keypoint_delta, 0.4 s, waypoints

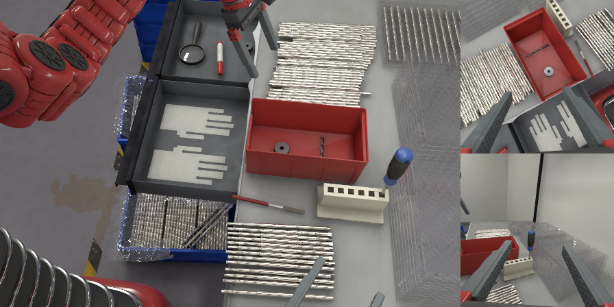R 162 636 178, 57 7 82, 82 -3 -57, 80. L 67 695 670, 38 90 -21, -50 1 -86, 80. Camera 1642, 0 85 53, 100 0 0

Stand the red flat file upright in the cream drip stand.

R500500500 L497507490511498509497498487
